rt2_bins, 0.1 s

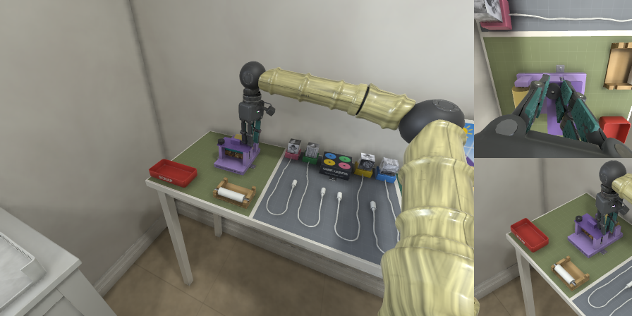R 741 -382 113, 0 0 -100, -38 93 0, 23. Base. Head -25 34. Camera 131 -39 496, 75 -35 -56, -42 -91 0

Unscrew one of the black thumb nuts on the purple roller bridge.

0 128 128 128 128 128 129 254 128 128 128 128 128
